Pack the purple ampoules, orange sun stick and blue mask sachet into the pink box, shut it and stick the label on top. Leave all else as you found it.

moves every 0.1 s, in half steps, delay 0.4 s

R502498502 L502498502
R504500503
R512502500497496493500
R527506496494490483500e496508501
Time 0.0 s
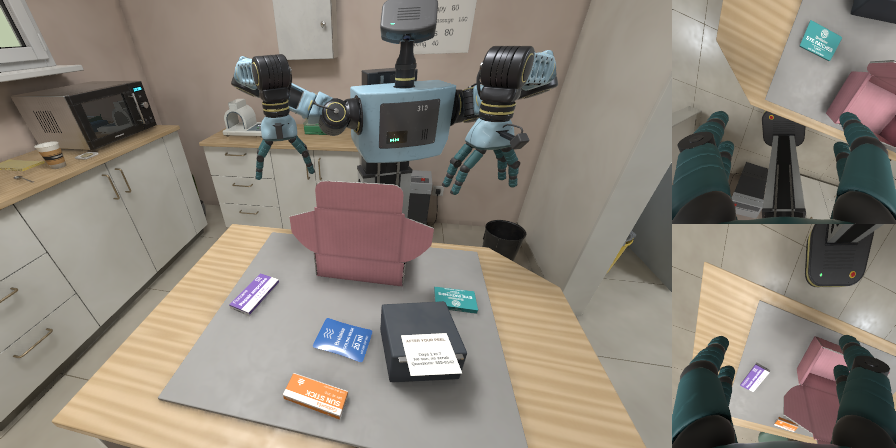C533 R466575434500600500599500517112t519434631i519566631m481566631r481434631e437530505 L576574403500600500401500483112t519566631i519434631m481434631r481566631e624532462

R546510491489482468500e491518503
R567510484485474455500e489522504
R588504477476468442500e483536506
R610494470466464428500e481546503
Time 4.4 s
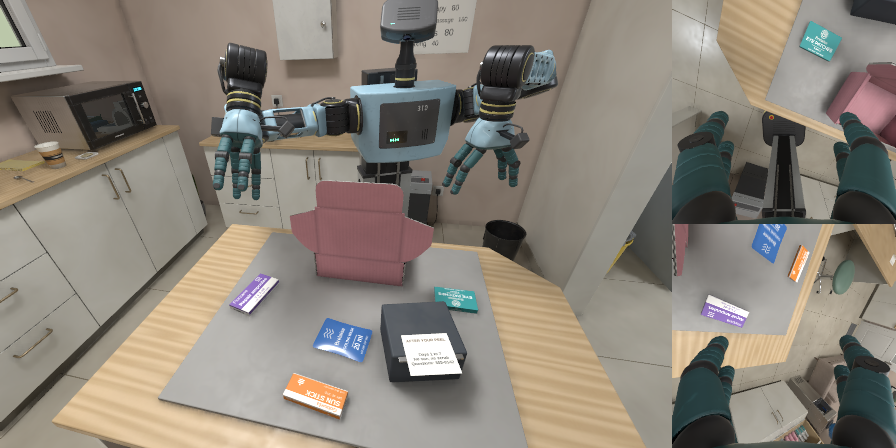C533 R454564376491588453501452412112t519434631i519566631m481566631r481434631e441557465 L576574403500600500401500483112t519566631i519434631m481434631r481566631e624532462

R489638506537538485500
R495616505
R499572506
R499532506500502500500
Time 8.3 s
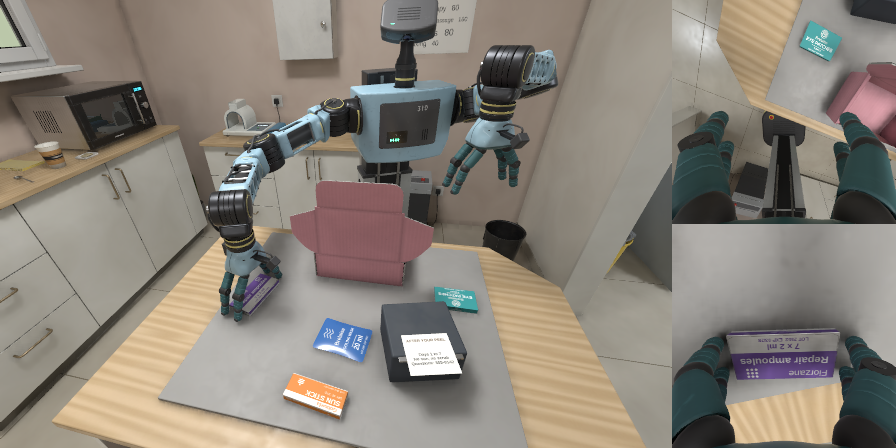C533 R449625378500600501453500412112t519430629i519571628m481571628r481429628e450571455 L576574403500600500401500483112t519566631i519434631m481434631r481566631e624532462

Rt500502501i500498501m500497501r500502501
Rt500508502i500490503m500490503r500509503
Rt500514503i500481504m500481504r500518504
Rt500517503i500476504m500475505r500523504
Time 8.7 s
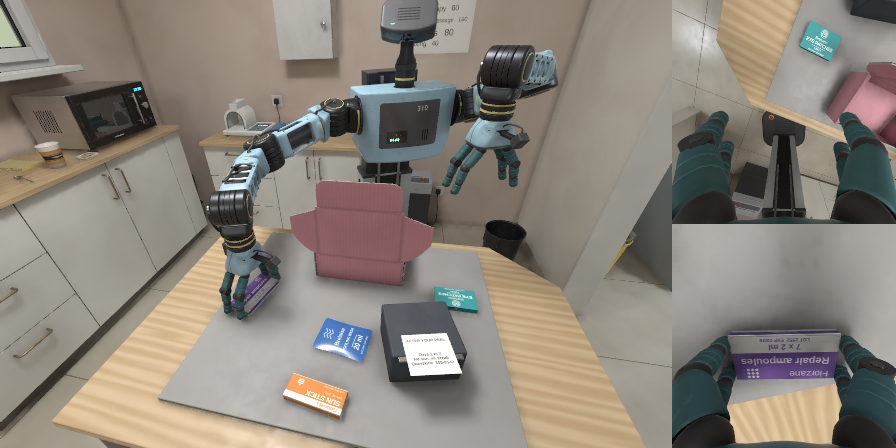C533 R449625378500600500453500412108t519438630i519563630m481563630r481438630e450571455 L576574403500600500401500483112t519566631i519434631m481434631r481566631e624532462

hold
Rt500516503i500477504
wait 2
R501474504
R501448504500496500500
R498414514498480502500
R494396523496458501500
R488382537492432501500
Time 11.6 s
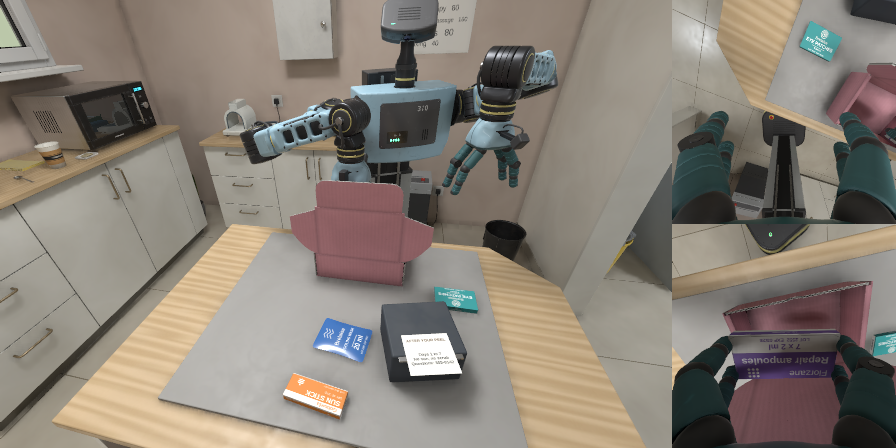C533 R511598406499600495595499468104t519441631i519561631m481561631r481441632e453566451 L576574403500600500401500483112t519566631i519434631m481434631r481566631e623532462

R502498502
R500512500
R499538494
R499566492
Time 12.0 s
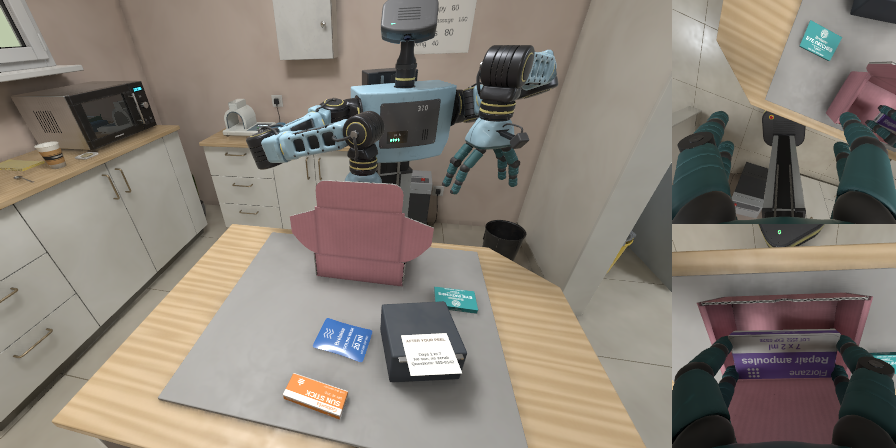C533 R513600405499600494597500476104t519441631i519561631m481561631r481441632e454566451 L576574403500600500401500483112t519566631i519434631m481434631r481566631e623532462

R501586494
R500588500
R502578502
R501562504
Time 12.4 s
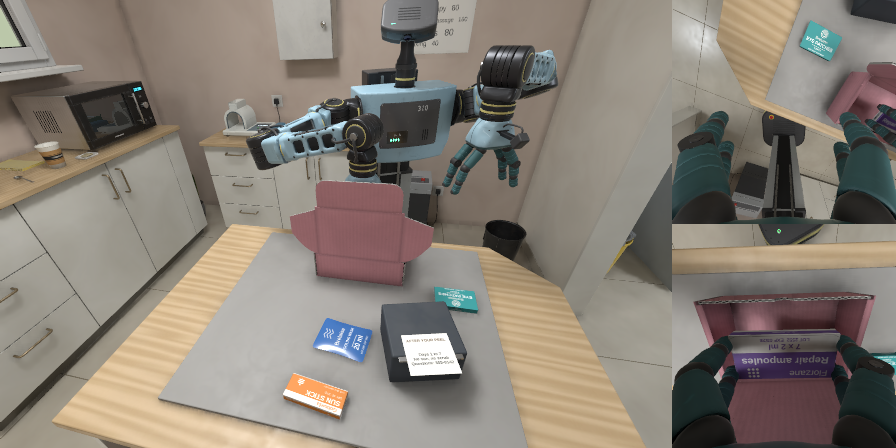C533 R513604404499600494597499476104t519441631i519561631m481561631r481441632e454568451 L576574403500600500401500483112t519566631i519434631m481434631r481566631e623532462

R501548504
R502534502t500508502i500489503m500489503r500510502
R502518502t500499500i500501500m500501500r500499500
Rt500498500i500502500m500502500r500498500
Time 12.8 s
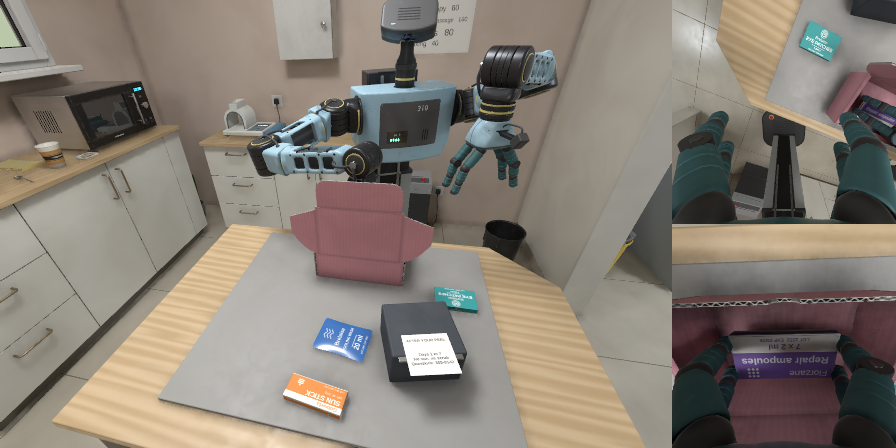C533 R513618403499600494597500476104t519441631i519561631m481561631r481441632e453573453 L576574403500600500401500483112t519566631i519434631m481434631r481566631e623532462

Rt500496500i500503500m500503500r500496500
Rt500490497i500509497m500509496r500490497
Rt500489497i500509496m500509496r500490496
Rt500493498i500506498m500505498r500493497
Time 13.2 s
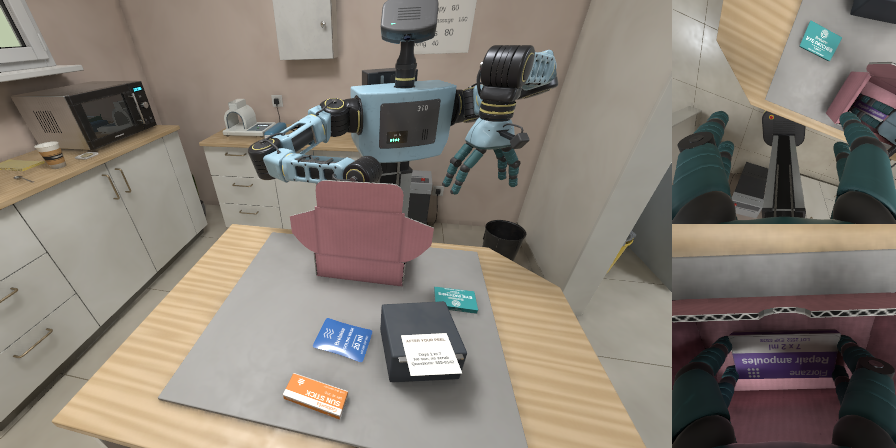C533 R513624403499600494597499476107t519439631i519563631m481563631r481439631e453574453 L576574403500600500401500483112t519566631i519434631m481434631r481566631e623532462

Rt500498499i500502499
Rt500501500
hold
hold
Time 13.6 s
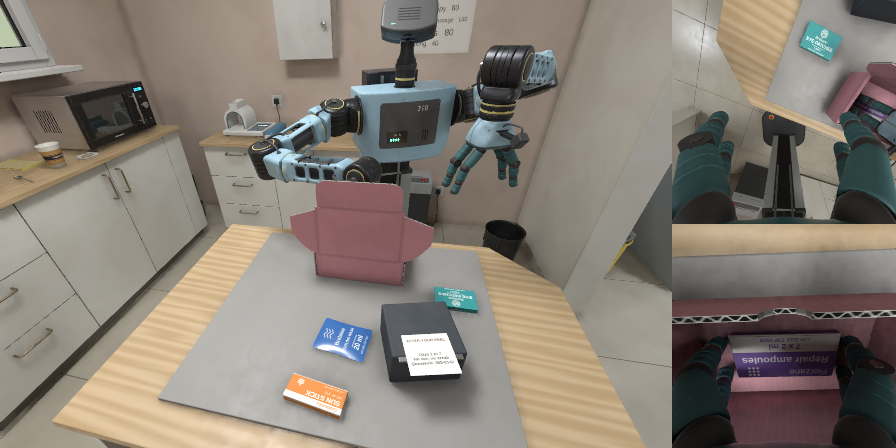C533 R513624403499600494597499476112t519429628i519571628m481571628r481431629e453574453 L576574403500600500401500483112t519566631i519434631m481434631r481566631e623532462

R502476502
R502448502
R502412502e506470489
R503388505e508460485
R512374512500502502500e517456478
R526368518502506500500e524444473
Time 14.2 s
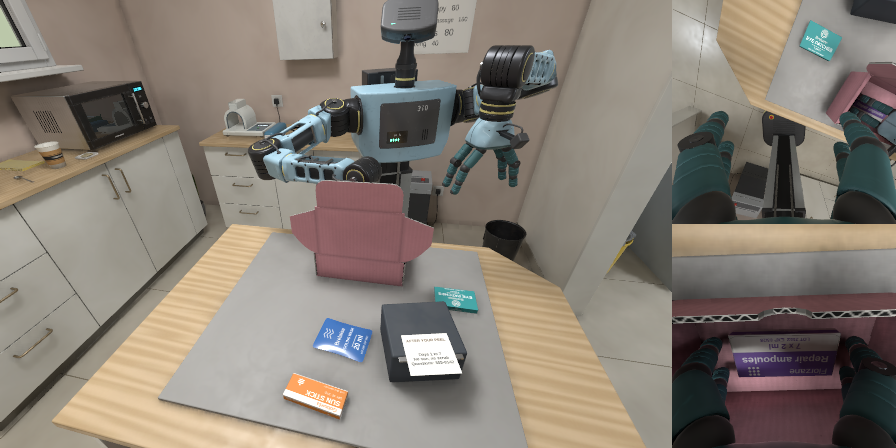C533 R513622403499600494597499476112t519429628i519571628m481571628r481429628e453573453 L576574403500600500401500483112t519566631i519434631m481434631r481566631e623532462

R546360517502512500500e540422466 Le496504497
R563352514502518500500e554396464
R566342508502522500500e561378471
R551340500502526500500e561368487
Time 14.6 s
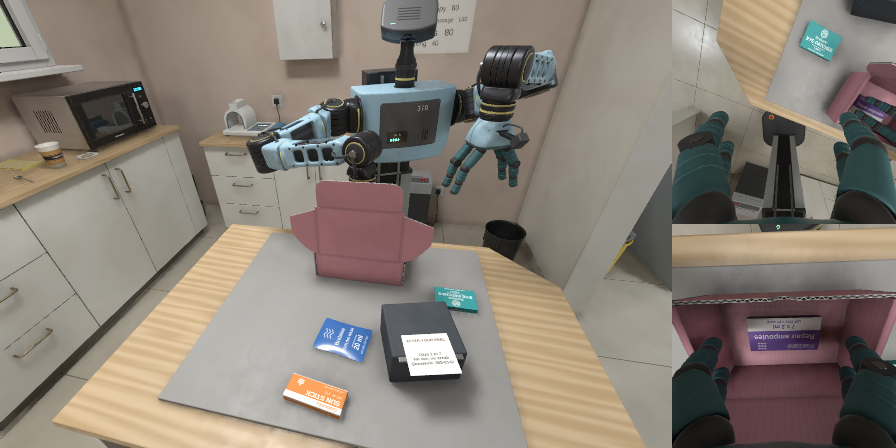C533 R513604404499600494597499475112t519429628i519571628m481571628r481429628e454566450 L576574403500600500401500483112t519566631i519434631m481434631r481566631e623532462

R505350481502530498500e541372510
R455368461502532498500e522386530
R405398443502532498500e502410541
R372428434500528498500e492438537
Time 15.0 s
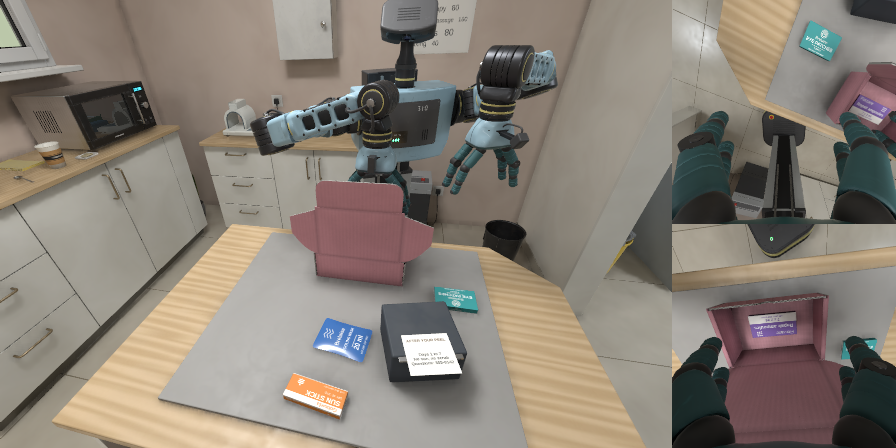C533 R523579405498600495594500465112t519429628i519571628m481571628r481429628e463547445 L576574403500600500401500483112t519566631i519434631m481434631r481566631e623532462

R350460433500526498500e482472528
R344488436500524500500e478500515
R343522444500522500500e470520510
R345552454500520502500e462534508
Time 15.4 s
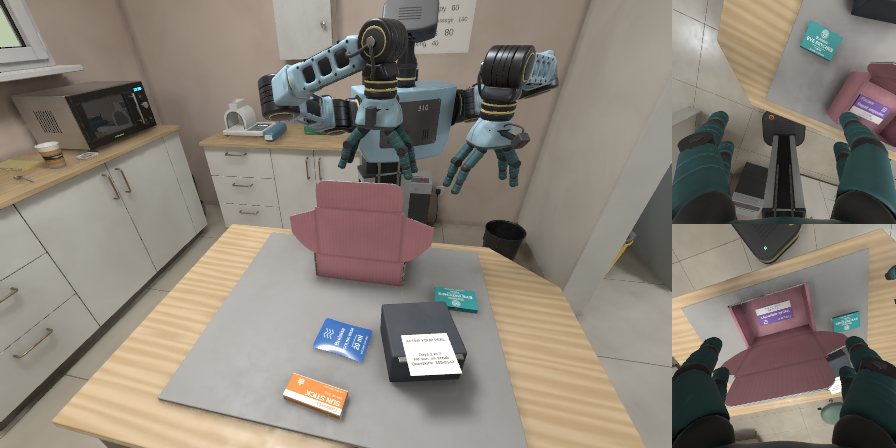C533 R515558399498600498586500449112t519429628i519571628m481571628r481429628e465531451 L576574403500600500401500483112t519566631i519434631m481434631r481566631e623532462

R353582466500518502500e454544511
R364604477500516502500e449552515
R375622487500514502500e449554517
R384632495500512502500
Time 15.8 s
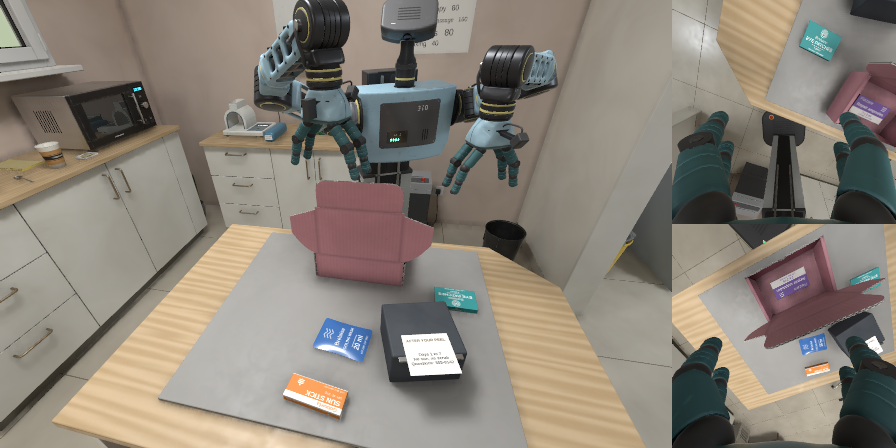C533 R490557388500600499578499437112t519429628i519571628m481571628r481429628e460532454 L576574403500600500401500483112t519566631i519434631m481434631r481566631e623532462

R389636499500510502500
R393636500500510502500
R403624501500508502500
R417604502500506502500
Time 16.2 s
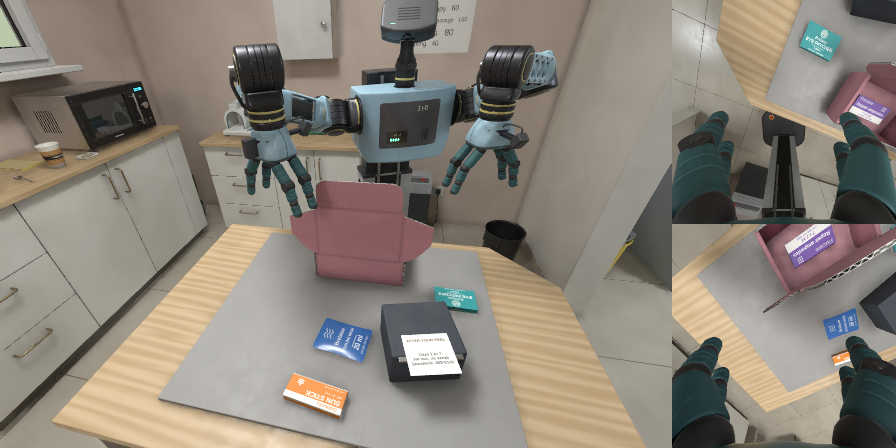C533 R467573383500600499572499430112t519429628i519571628m481571628r481429628e452541457 L576574403500600500401500483112t519566631i519434631m481434631r481566631e624532462

R445568504500504502500
R473536504
hold
hold
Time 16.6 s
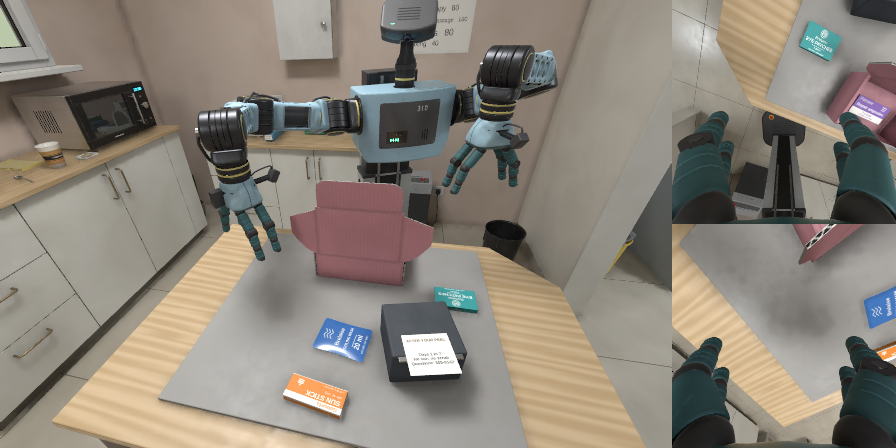C533 R449595382500600500568500426112t519429628i519571628m481571628r481429628e447549459 L576574403500600500401500483112t519566631i519434631m481434631r481566631e624532462

hold
hold
B501497503
B502490514
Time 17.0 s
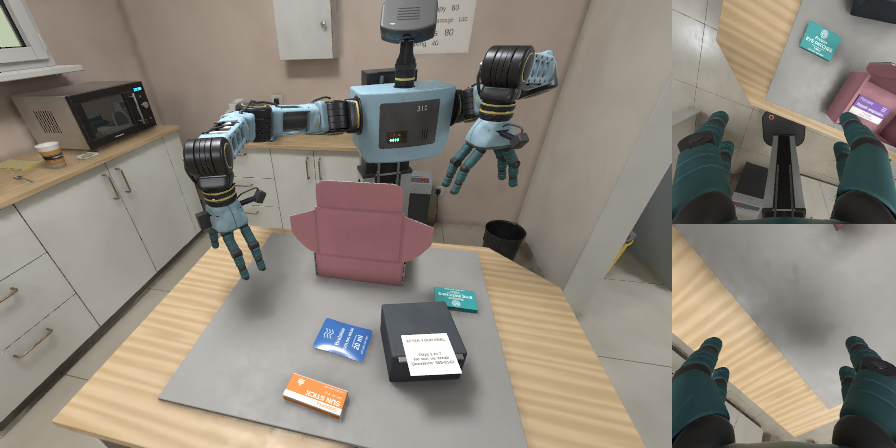C533 R444602382500600500567500425112t519429628i519571628m481571628r481429628e446551460 L576574403500600500401500483112t519566631i519434631m481434631r481566631e624532462

B503479530
B505468546
B507459558
B508452567
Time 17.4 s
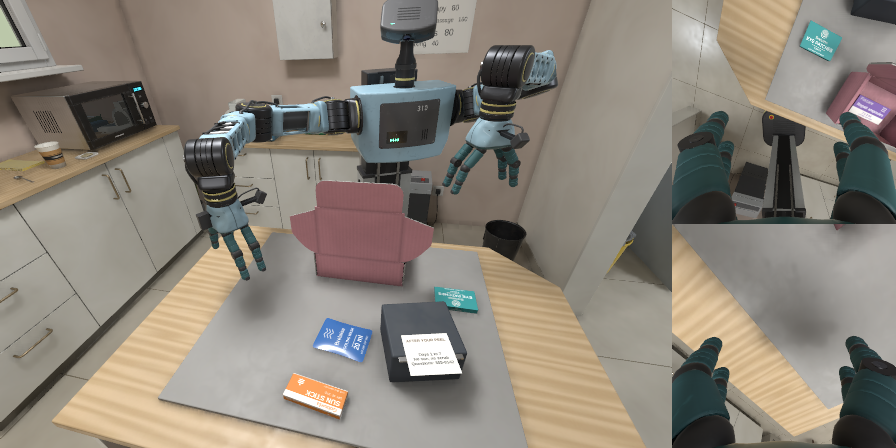C533 R445601381500600499568500426112t519429628i519571628m481571628r481429628e445551458 L577574403500600500402500481112t519566631i519434631m481434631r481566631e623532463

B509448573
B510447576
B510448574
B509452568
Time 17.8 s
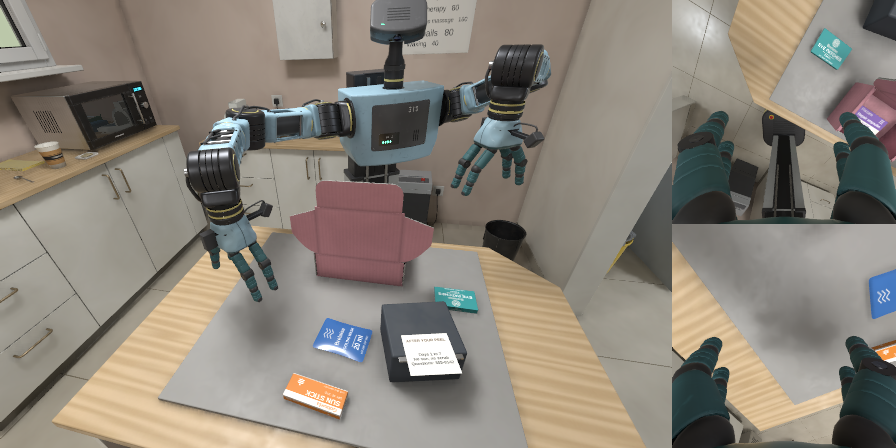C533 R454602360500600500578500438112t519429628i519571628m481571628r481429628e443551436 L581574402500600500406500466112t519566631i519434631m481434631r481566631e618532469

R503496505 B507458559
B506467546
B504478532
B502489515
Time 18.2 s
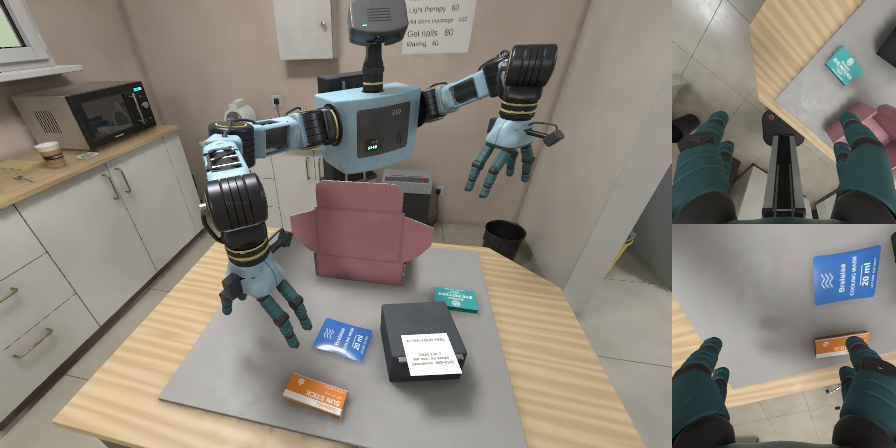C533 R472602334500600500590500455112t519429628i519571628m481571628r481429628e446551407 L587574402500600500415500448112t519566631i519434631m481434631r481566631e610532475

hold
hold
hold
hold
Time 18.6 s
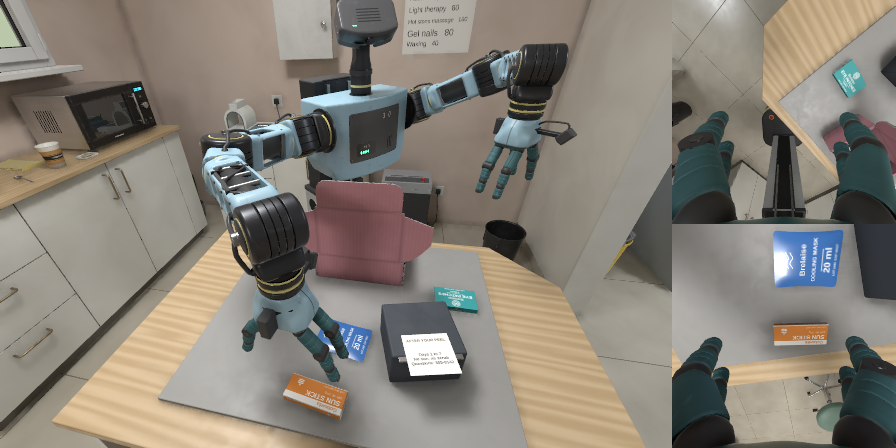C533 R482602323500600500594500465112t519429628i519571628m481571628r481429628e449551393 L590574403500600500421500439112t519566631i519434631m481434631r481566631e606532478

hold
hold
hold
hold
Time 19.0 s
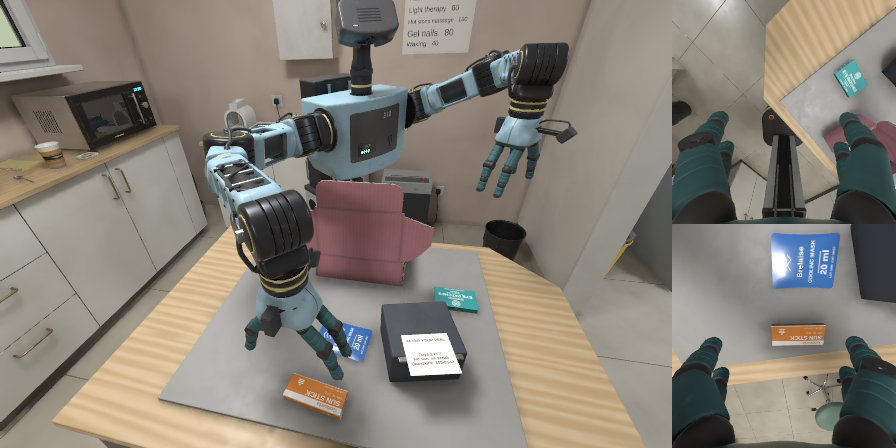C533 R482602324500600499593500464112t519429628i519571628m481571628r481429628e449551394 L590574403500600500420500440112t519566631i519434631m481434631r481566631e605532478

R515520492t500501501i500498501m500497502r500502501
R529544482500498500500t500506502i500492503m500490504r500508503
R536574479t500503501i500496502m500495502r500504502
R529586484500498500500t500501500i500500501m500501499r500500501
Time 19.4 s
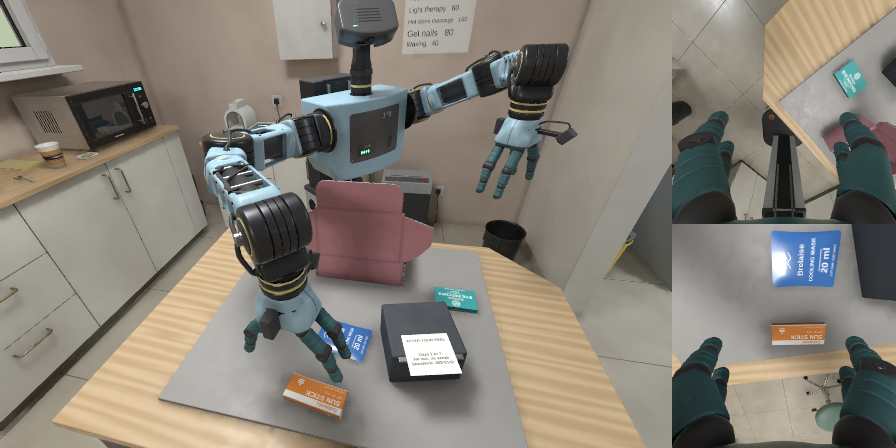C533 R482602324500600500593500464112t519429628i519571628m481571628r481429628e448551394 L590574403500600500420500439112t519566631i519434631m481434631r481566631e605532478

R515582492m500504498r500497499
R506570499t500502502i500498501m500500501r500501501
R501556504i500497501m500498501
R499544504
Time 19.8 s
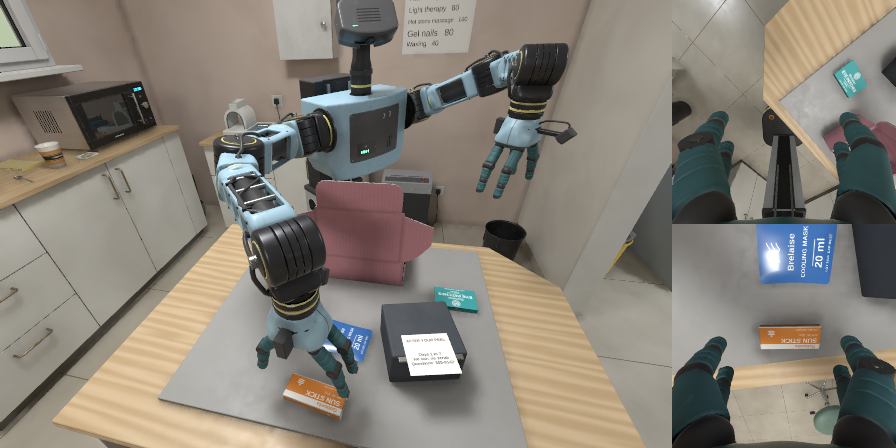C533 R487612320500600500594500465112t519432629i519567630m481566631r481433630e455554391 L590574403500600500420500439112t519566631i519434631m481434631r481566631e605532478

R499528504
Rr500501500
hold
Rt500506500i500493500m500494500r500506500
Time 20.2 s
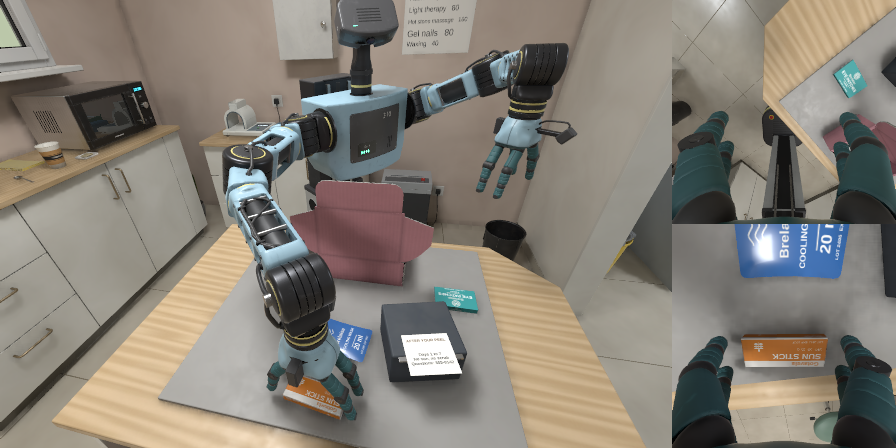C533 R488623320500600500594500466112t519434631i519566631m481566631r481434631e457558390 L590574403500600500420500439112t519566631i519434631m481434631r481566631e605532478

Rt500512500i500487500m500488500r500512500
Ri500488500m500488500r500512500
Rt500501500i500497501m500497501r500503501
Rt500504501i500491502m500491502r500508502
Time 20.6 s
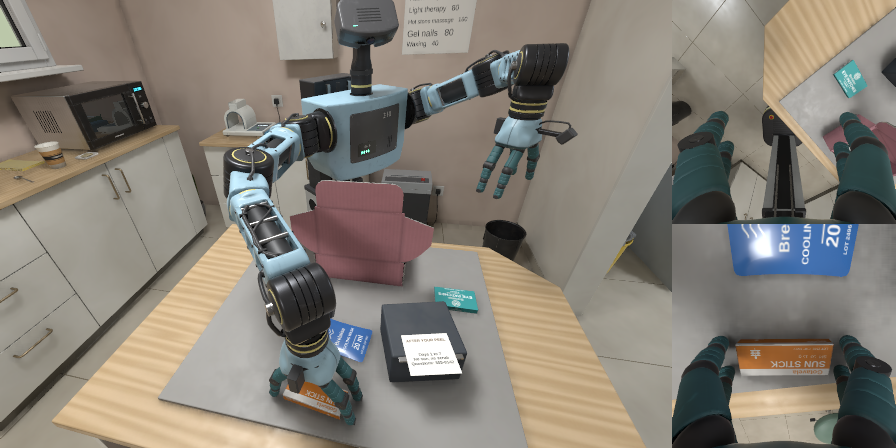C533 R488625320500600500594500466112t519436632i519565631m481565631r481435631e456559390 L590574403500600500420500439112t519566631i519434631m481434631r481566631e605532478

Rt500510502i500482503m500482503r500517503
Rt500514502i500478502m500478502r500523502
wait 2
R501482504
R501464504
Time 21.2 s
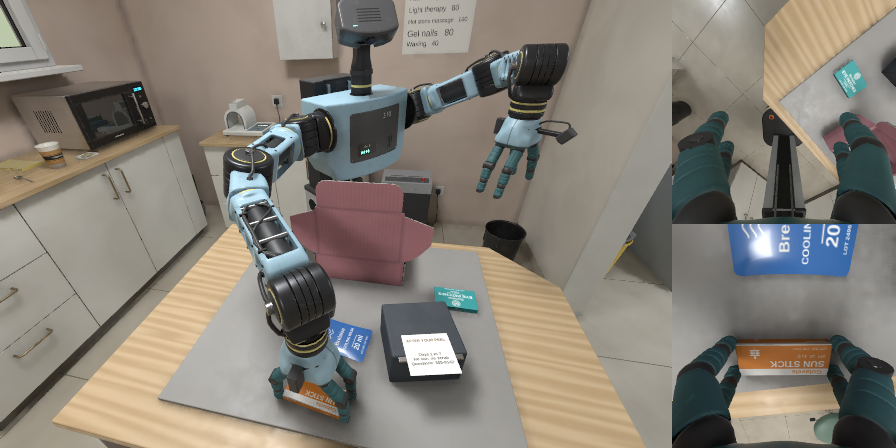C533 R488625320500600500594500466094t519445632i519555632m481555632r481445632e456559390 L590574403500600500420500439112t519566631i519434631m481434631r481566631e605532478

R501444504
R499438504e506478499
R499452504e508478499
hold
hold
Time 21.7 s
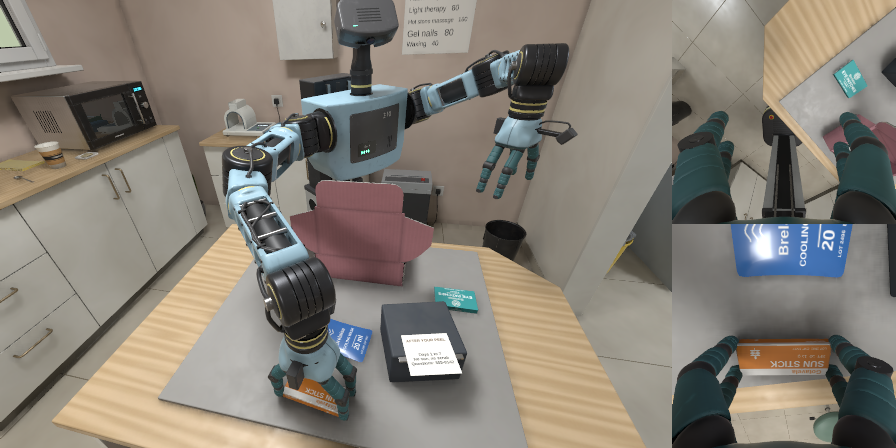C533 R488620320500600500594500465094t519445632i519555632m481555632r481445632e456558390 L590574403500600500420500439112t519566631i519434631m481434631r481566631e605532478

hold
hold
R499494504 L499496504
R499484504e507488497 L499486504e497488495
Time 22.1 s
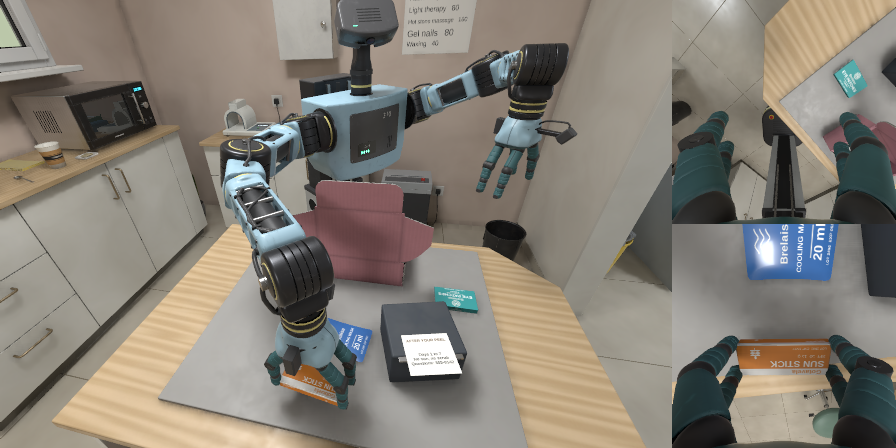C533 R488614320500600500594500466094t519445632i519555632m481555632r481445632e456555390 L590574403500600500420500439112t519566631i519434631m481434631r481566631e605532478

R501468504e507472497 L499470504e497472495
R501450504e507456497 L499452504e497456495
R499436506e506446499 L501438504e495446495
R499430506e506442499 L501432504e493442495
R499432504e506442499 L501432504e493442495
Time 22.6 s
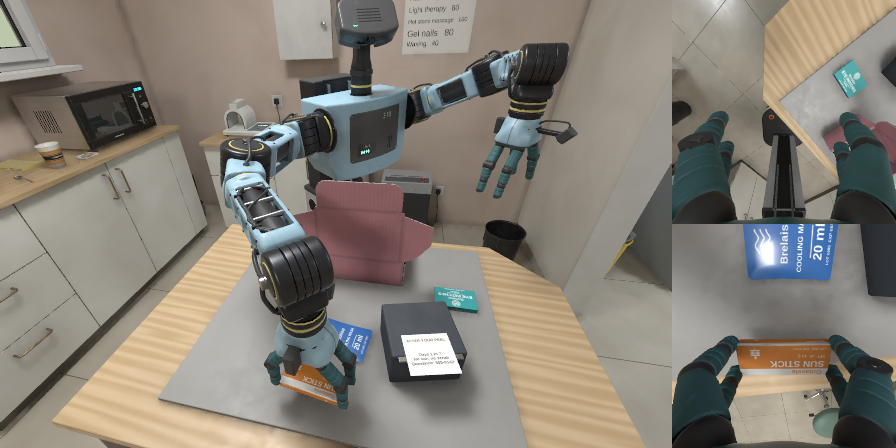C533 R488613320500600500594500466094t519445632i519555632m481555632r481445632e456553390 L590573403500600500420500439112t519566631i519434631m481434631r481566631e605530478

R501438504e509444497 L499440506e495446495
R501444504e509448497 L499446504e497450495
R501446504e509448497 L499448504e497450495
R499446504e507450497 L501448504e497450495
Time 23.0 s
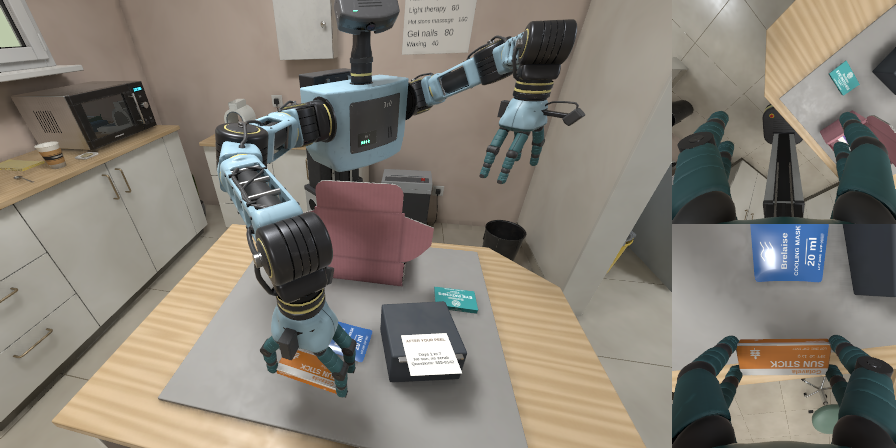C533 R487603320500600500594500466094t519445632i519555632m481555632r481445632e456543391 L590563403500600500420500439112t519566631i519434631m481434631r481566631e605520477

R499446504e507450497 L501448504e497450495
R499448504e507450497 L501450506e499450496
R501456504e509452497 L499458504e501452496
R501470504e509466497 L499472504e501466496
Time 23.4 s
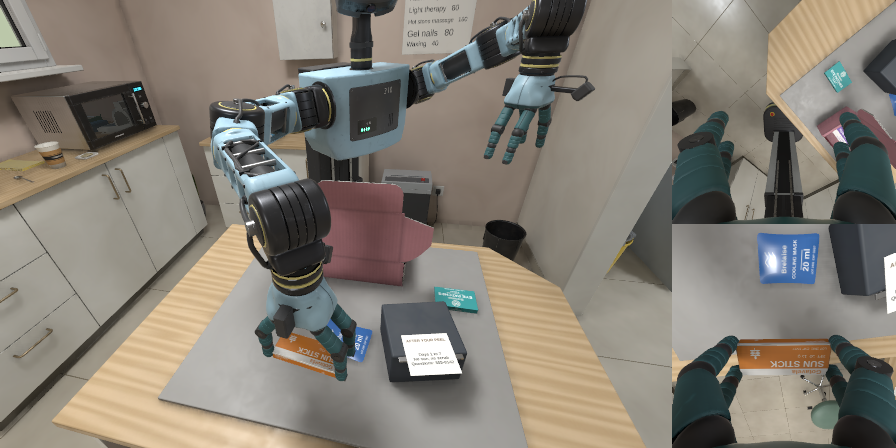C533 R488594320500600500594500466094t519445632i519555632m481555632r481445632e456534391 L590553403500600500420500439112t519566631i519434631m481434631r481566631e604511477

hold
hold
hold
hold
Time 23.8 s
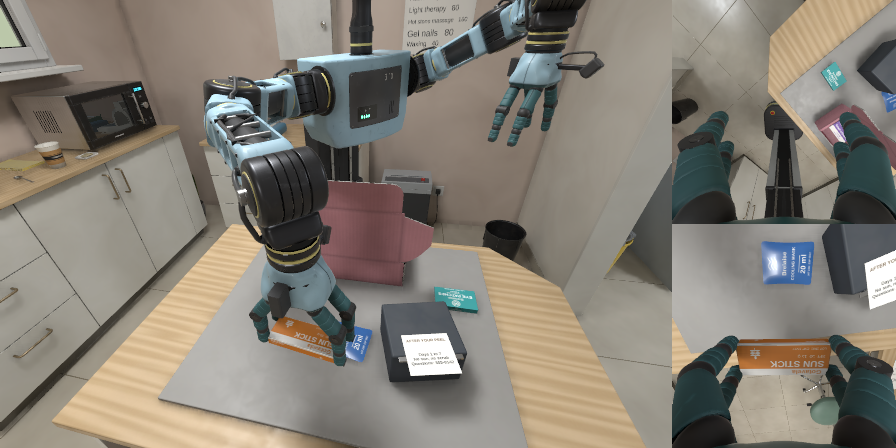C533 R488586320500600500594500466094t519445632i519555632m481555632r481445632e456526390 L590545403500600500420500440112t519566631i519434631m481434631r481566631e605503478

hold
B500500498
L501498506 B497503487
B492508470
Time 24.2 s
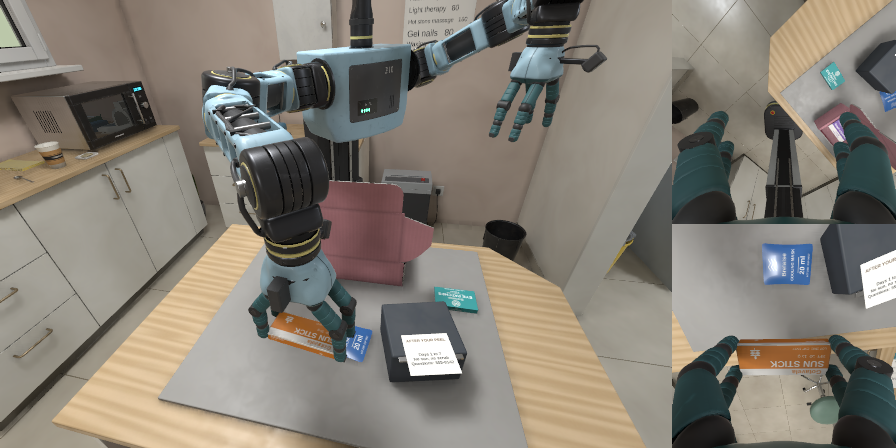C533 R488585320500600500594500466094t519445632i519555632m481555632r481445632e456525390 L590545403500600500420500439112t519566631i519434631m481434631r481566631e605502478

B487512454
B485513447
B487512451
B491509465
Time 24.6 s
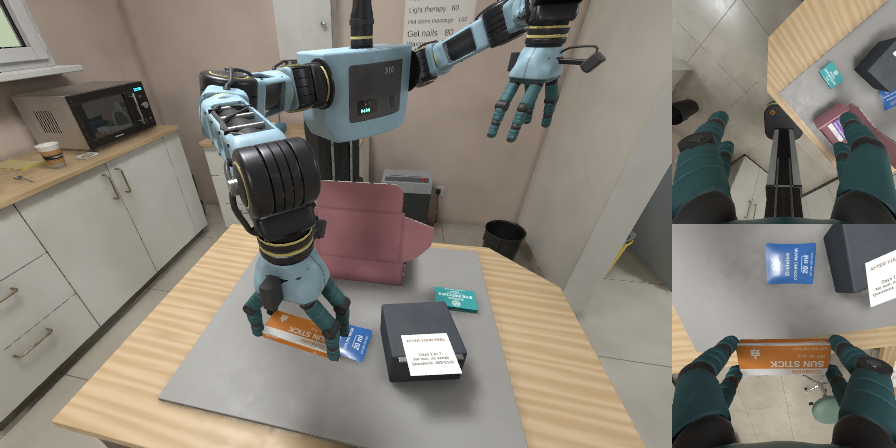C533 R481586322500600500592500462094t519445632i519555632m481555632r481445632e452525395 L587545401500600501418500442112t519566631i519434631m481434631r481566631e605502476

B496504484
hold
hold
hold
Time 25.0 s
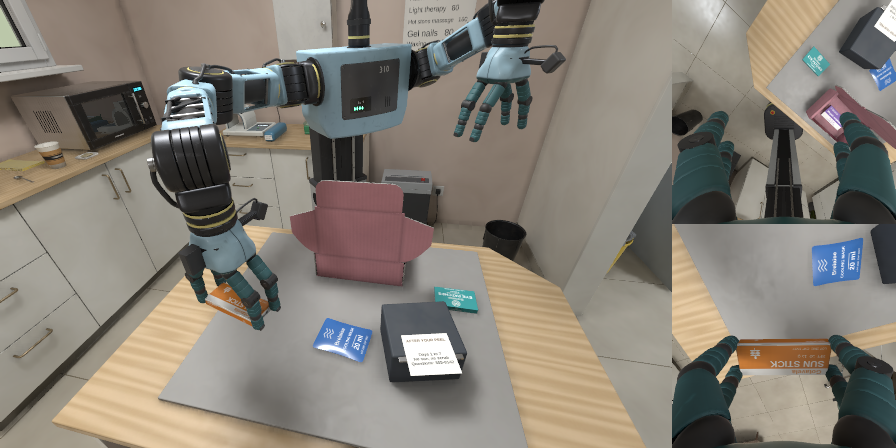C533 R457584336500600499587499450094t519445632i519555632m481555632r481445632e438525410 L572544401500600500411500454112t519566631i519434631m481434631r481566631e600502471

hold
hold
hold
hold
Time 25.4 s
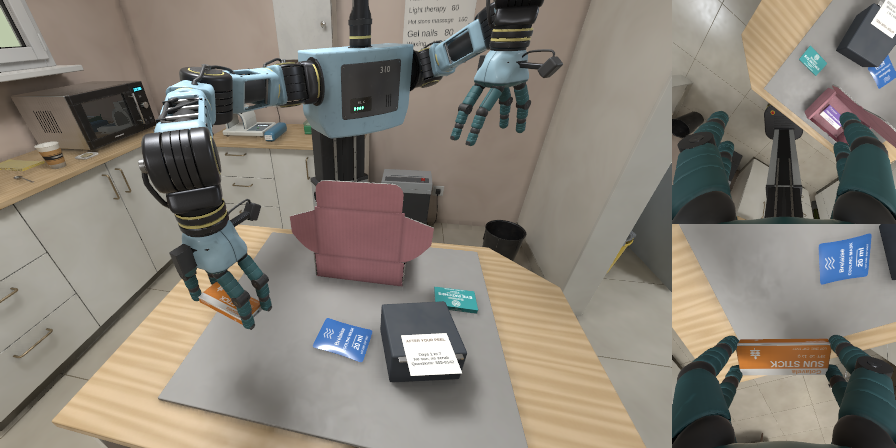C533 R457586335500600500586500450094t519445632i519555632m481555632r481445632e438525411 L573545399500600501411500454112t519566631i519434631m481434631r481566631e600502470

hold
hold
hold
hold
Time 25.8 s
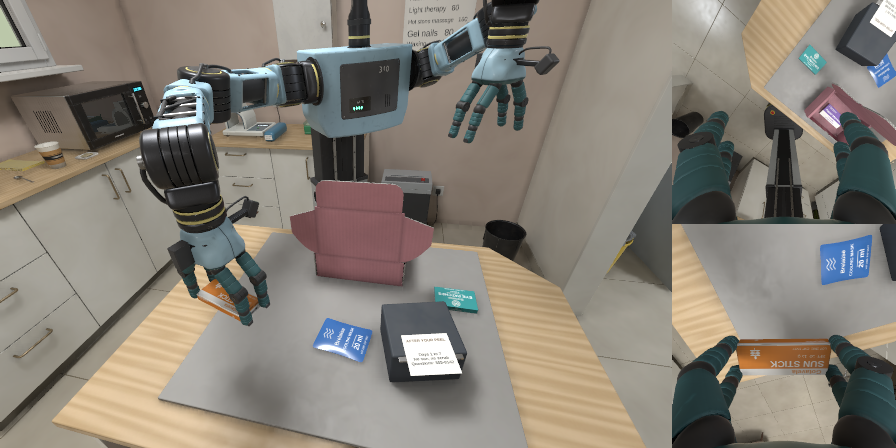C533 R457585336500600500586500450094t519445632i519555632m481555632r481445632e438525411 L572544400500600500411500454112t519566631i519434631m481434631r481566631e600502471

R504494511
R522480532500498500500
R544462557500494500500
R567440589498492500500
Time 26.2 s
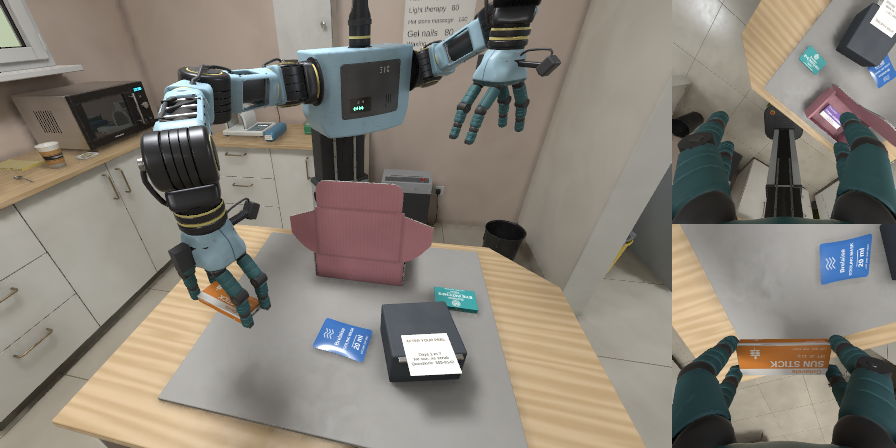C533 R457585336500600500586500450094t519445632i519555632m481555632r481445632e438525411 L572544400500600500411500454112t519566631i519434631m481434631r481566631e600502471

R582424612498490500500
R588416625498488500500
R592416627500488500500e474480522
R592418627502488500500e488476514
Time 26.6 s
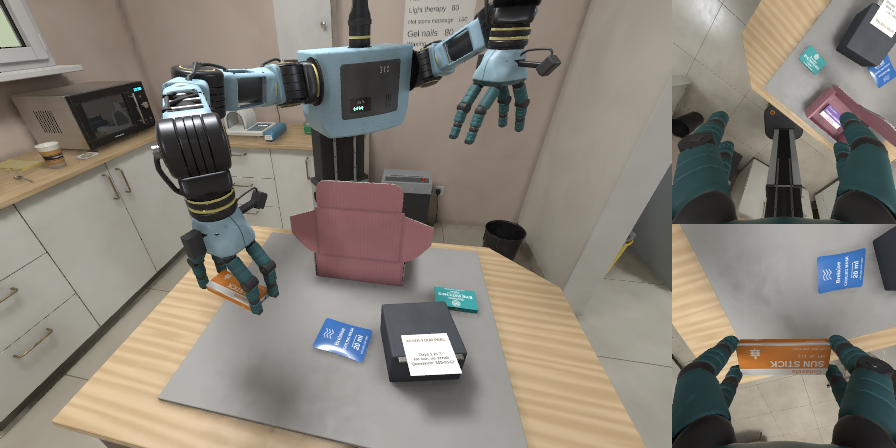C533 R462580343500600499588500452094t519445632i519555632m481555632r481445632e432524415 L572545400500600501411500454112t519566631i519434631m481434631r481566631e600502471

R594422629502488500500
R591426633502488500500
R586432638502490500500
R579446645502490500500
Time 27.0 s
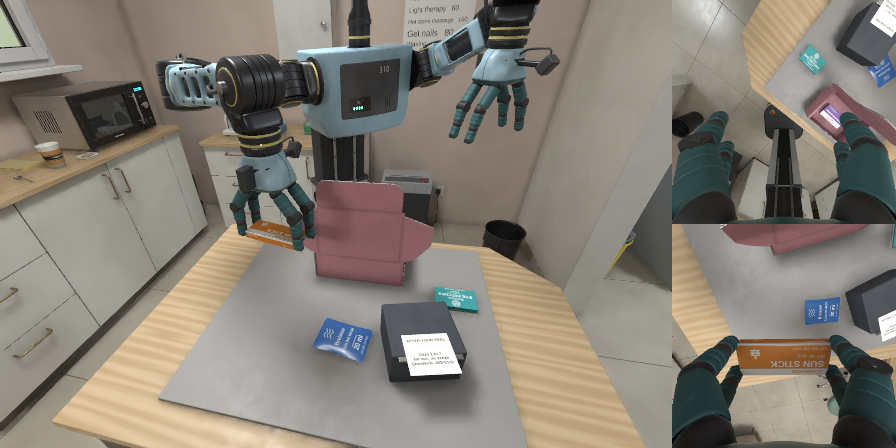C533 R477567363500600497590499457094t519445632i519555632m481555632r481445632e425521420 L572544400500600500411500454112t519566631i519434631m481434631r481566631e600502471

R573468645502490500500
R568516628502490500500e518484491
R564564601502490500500e525494484
R561612566502488500500e528508476
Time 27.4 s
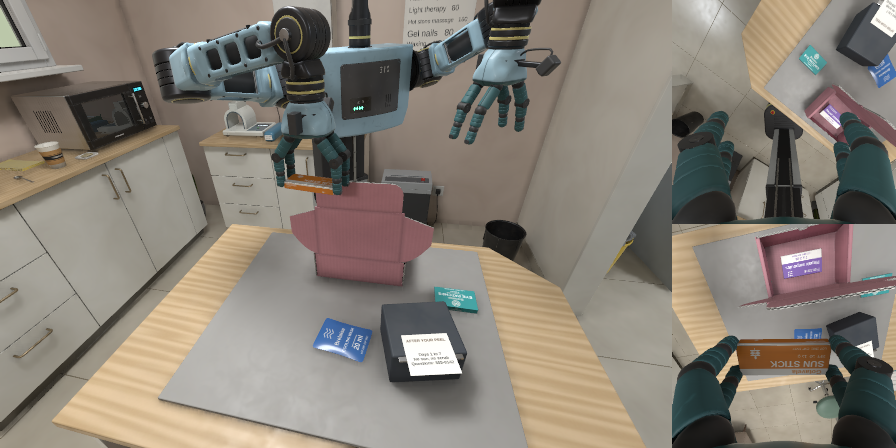C533 R492555385499600496593499463094t519445632i519555632m481555632r481445632e425517421 L572544400500600500411500454112t519566631i519434631m481434631r481566631e600502470

R555642539502488500500e535522469
R552660518500488500500e542530464
R547662509500488500500e552536461
R542648504498488498500e552538465
